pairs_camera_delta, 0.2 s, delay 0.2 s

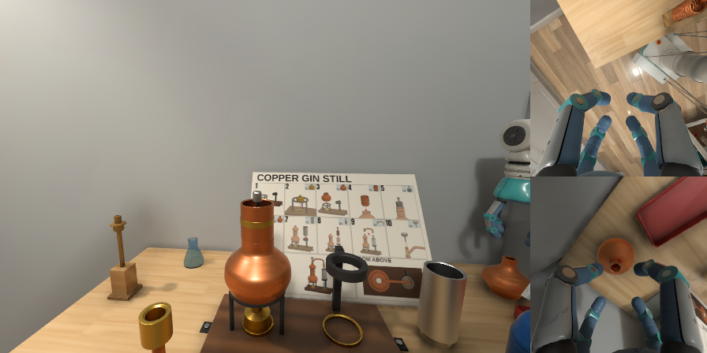R 551 127 488, 0 99 15, -99 -2 13, 54, tips 0 -34 123, 34 0 123, 0 34 123, -34 0 123. L -339 -14 113, -1 99 16, 97 -3 25, 32, tips 0 23 123, 22 0 123, 0 -23 123, -23 0 123. Base. Head -24 9. Camera 349, 0 -99 -16

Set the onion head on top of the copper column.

R: position x=+5 y=+19 z=+5 rotation rx=+0.2 ry=+0.1 rz=-0.2 grip=+1 thumb thumb_x=+0 thumb_y=+0 thumb_z=+0 index index_x=+0 index_y=+0 index_z=+0 middle middle_x=+0 middle_y=+0 middle_z=+0 ring ring_x=-1 ring_y=+0 ring_z=+0 | L: position x=+0 y=+0 z=+0 grip=+1 thumb thumb_x=+0 thumb_y=+0 thumb_z=+0 index index_x=+0 index_y=+0 index_z=+0 middle middle_x=+0 middle_y=+0 middle_z=+0 ring ring_x=+0 ring_y=+0 ring_z=+0
